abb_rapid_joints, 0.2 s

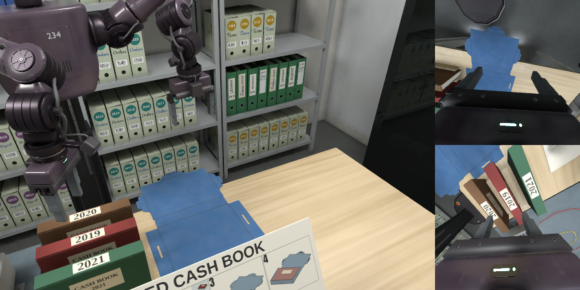R joints 117 1 -132 61 -66 43 93, 605 -63 252, 0 0 -100, 83 -55 0, 64. L joints -25 127 24 119 -67 25 140, 414 323 257, 0 0 -100, 0 100 0, 110. Torso joints 824. Base. Camera 1184 -37 693, -73 42 -54, 51 86 -3
T_ROB_R: MoveAbsJ [117.1,0.9,-131.8,61.3,-66.1,42.8,92.8], vmax, fine, tool0;
T_ROB_R: g_MoveTo 64.0;
T_ROB_L: MoveAbsJ [-24.8,126.9,23.5,119.2,-67.1,25.3,140.0], vmax, fine, tool0;
T_ROB_L: g_MoveTo 110.0;
Set_torso [823.9];
Set_base [0.0,0.0,0.0];

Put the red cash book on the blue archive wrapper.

T_ROB_R: MoveAbsJ [112.4,-2.9,-133.2,54.0,-65.7,43.2,76.1], vmax, fine, tool0;
T_ROB_L: MoveAbsJ [-24.7,126.9,23.6,119.3,-67.2,25.4,140.1], vmax, fine, tool0;
